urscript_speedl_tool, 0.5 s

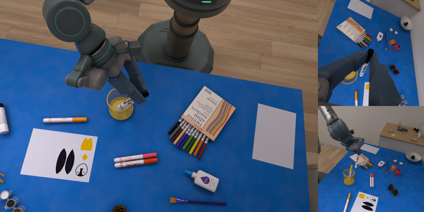R 11 584 225, 56 77 -31, -27 -18 -94, 11. Camera 843, 10 94 33, 99 -10 0

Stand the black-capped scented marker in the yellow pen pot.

speedl(in_tool([-0.074, -0.080, -0.040, 0.02, 0.58, 0.29]), a=5)
rq_move(255)
